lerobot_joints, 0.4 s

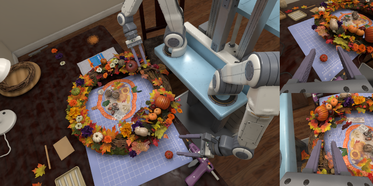R joints 43 6 142 38 66 44, 487 -193 207, 9 69 -72, 92 -33 -20, 26. L joints 55 26 139 68 61 23, 579 267 165, 56 -62 -55, -70 -71 9, 60. Torso joints 650. Camera 781 459 987, -20 -52 -83, -85 51 -12
{"right_j1.pos": 43.5, "right_j2.pos": 6.4, "right_j3.pos": 142.4, "right_j4.pos": 38.0, "right_j5.pos": 66.0, "right_j6.pos": 44.1, "right_grip.pos": 32, "left_j1.pos": 54.9, "left_j2.pos": 25.6, "left_j3.pos": 139.4, "left_j4.pos": 68.5, "left_j5.pos": 60.9, "left_j6.pos": 23.2, "left_grip.pos": 75, "t1.pos": 650.4}

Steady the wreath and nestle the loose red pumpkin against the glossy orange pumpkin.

{"right_j1.pos": 42.6, "right_j2.pos": 23.3, "right_j3.pos": 144.4, "right_j4.pos": 37.2, "right_j5.pos": 61.9, "right_j6.pos": 19.9, "right_grip.pos": 32, "left_j1.pos": 47.8, "left_j2.pos": 34.3, "left_j3.pos": 141.3, "left_j4.pos": 84.5, "left_j5.pos": 52.6, "left_j6.pos": 7.8, "left_grip.pos": 75, "t1.pos": 650.4}
